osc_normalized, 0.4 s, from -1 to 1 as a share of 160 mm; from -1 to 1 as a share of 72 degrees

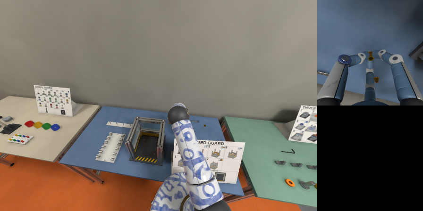R 596 76 39, 0 1 -100, 1 100 1, 8, tips 0 -10 146, 12 7 146, -11 6 146. Base. Camera 23 164 853, 73 12 -67, 16 -99 0

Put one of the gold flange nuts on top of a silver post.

[0.011, 0.053, 0.167, 0.000, 0.000, 0.055, 1.00, 0.000, 0.000, 0.000, 0.000, 0.000, 0.000, 0.000, 0.000, 0.000, 0.000, 0.000, 0.000]
